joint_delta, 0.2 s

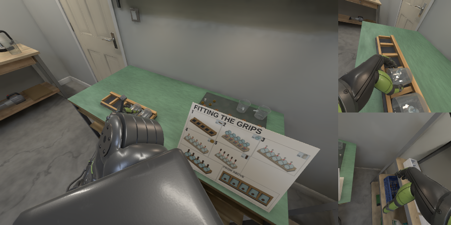R joints 123 40 -80 88 -93 97 -132, 505 -190 505, 0 0 -100, 100 0 0, 96, tips 15 -12 123, 21 106 124, 4 106 125, -13 107 122, -28 104 102. L joints -39 2 71 114 19 -46 92, 67 674 62, 68 38 -63, 56 -82 10, 53, tips 16 -12 125, 24 -78 125, 6 -81 126, -10 -43 56, -22 -42 51. Torso joints 445. Base. Head 66 46. Camera 53 74 615, 28 63 -72, 91 -41 0

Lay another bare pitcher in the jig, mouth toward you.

L500500500501500500500501t500502500i500498500m501498500r500500500l500500500 B500500500 E499500
